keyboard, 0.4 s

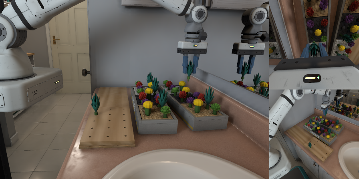R 239 141 786, -1 100 0, -98 -1 -18, 31. Base. Camera 302, 1 28 96, 100 -2 0

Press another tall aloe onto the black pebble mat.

> d6 f35 w7 x31
